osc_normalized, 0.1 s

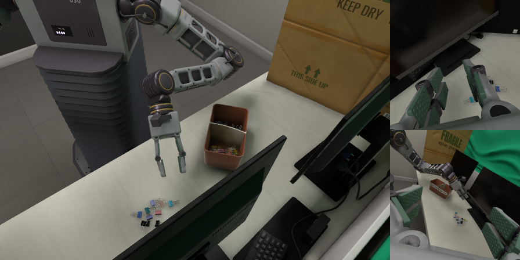R 530 -35 391, -21 94 -25, 96 25 11, 112. L 544 410 194, 78 29 -55, 34 -94 0, 40. Camera 925 502 833, -63 -5 -77, -11 99 2

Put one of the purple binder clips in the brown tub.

[0.000, 0.000, 0.000, 0.000, 0.000, 0.000, -1.00, 0.018, -0.014, -0.030, -0.001, 0.003, 0.022, 0.28]
